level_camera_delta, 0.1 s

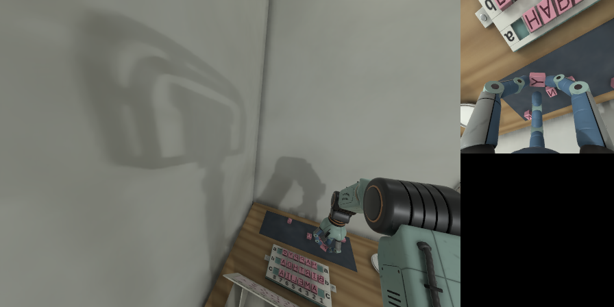R 435 676 446, 0 100 0, -10 0 99, 26, tips 0 -22 147, 19 12 146, -17 9 146. Base. Camera 742, 0 44 90, 100 0 0

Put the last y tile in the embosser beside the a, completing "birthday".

R455500497499454500485t500503499i498496498m499500500 B500500500
